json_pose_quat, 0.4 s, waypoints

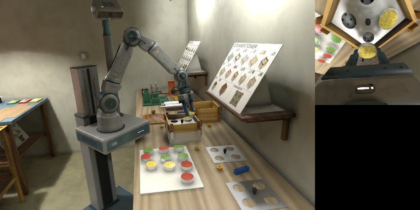R 382 350 177, 26 2 -97, -7 100 0, 54. Base. Camera 1078 -683 615, -65 70 -29, 74 67 -6
{"arm": {"position": [0.382, 0.350, 0.177], "rotation": [0.132, -0.037, 0.991, 0.003], "gripper": 0.054}, "base": [0.000, 0.000, 0.000]}

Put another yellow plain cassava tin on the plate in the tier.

{"arm": {"position": [0.377, 0.355, 0.140], "rotation": [0.131, -0.032, 0.991, 0.004], "gripper": 0.044}}
